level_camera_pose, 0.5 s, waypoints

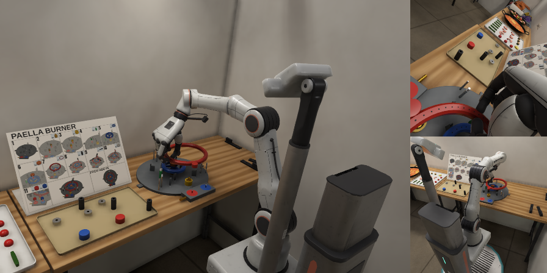R -85 656 1239, 5 100 6, -68 8 -73, 2, tips 25 49 155, 26 81 157, 9 64 89, -14 61 79, -31 59 72. Base. Camera 760, 5 39 92, 99 -12 0
R479664560505600506432508427002t500500500i500500500m500500500r500500500l500500500 B500500500

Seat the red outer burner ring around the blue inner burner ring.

R473669552504600508456509411000t501531480i505471480m500500501l501500501
